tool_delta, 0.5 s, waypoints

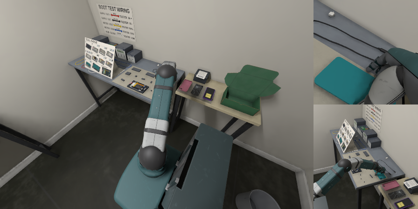R 103 672 868, -23 96 13, 51 0 86, 60, tips 15 -4 125, 15 98 125, 6 43 74. Base. Head -59 50. Camera 1540, 0 77 64, 100 0 0

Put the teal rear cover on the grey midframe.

R500500500500500500489t500507500i500490500m500500500 B500500500 E500500
